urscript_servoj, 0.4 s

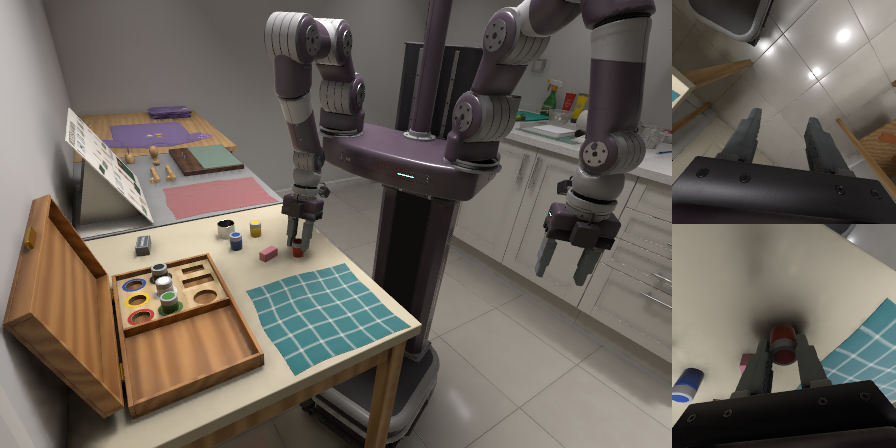R joints -12 39 37 129 -1 -38 0, 291 -139 37, 23 5 -97, -21 98 1, 31. L joints 56 12 29 119 0 19 -40, 218 427 169, -1 -1 -100, -29 96 0, 54. Torso joints 764. Base. Camera 909 404 532, -73 -50 -47, -59 80 6
servoj([-0.2050, 0.6884, 0.6392, 2.2442, -0.0118, -0.6707, 0.0062]) # right
rq_move(171) # right
servoj([0.9858, 0.2155, 0.5114, 2.0831, -0.0033, 0.3378, -0.6911]) # left
rq_move(109) # left
set_torso([0.764])
set_base([0.000, 0.000, 0.0000])

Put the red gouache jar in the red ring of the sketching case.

servoj([-0.2027, 0.6745, 0.6345, 2.2556, -0.0119, -0.6625, 0.0039]) # right
rq_move(185) # right
